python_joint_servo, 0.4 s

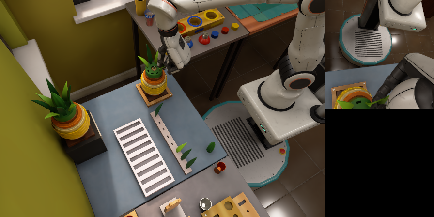R joints 26 13 92 -27 102 157, 525 -236 221, 38 -23 -89, -70 56 -44, 0, tips 21 54 176, 24 74 178, 9 64 89, -14 61 80, -31 59 72. Torso joints 461. Base. Camera 793 313 982, -22 -43 -88, -92 39 4
arm.servo_j([0.463, 0.235, 1.604, -0.467, 1.779, 2.748])
arm.gripper.move(0.000)
arm.move_thumb(0.021, 0.054, 0.176)
arm.move_index(0.024, 0.074, 0.178)
arm.move_middle(0.009, 0.064, 0.089)
arm.move_ring(-0.014, 0.061, 0.080)
arm.move_little(-0.031, 0.059, 0.072)
torso.move(0.461)
base.move(0.000, 0.000, 0.000)

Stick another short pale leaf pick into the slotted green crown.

arm.servo_j([0.484, 0.226, 1.618, -0.429, 1.764, 2.720])
arm.move_thumb(0.022, 0.066, 0.172)
arm.move_index(0.026, 0.061, 0.174)
arm.move_middle(0.009, 0.063, 0.090)
arm.move_ring(-0.014, 0.061, 0.079)
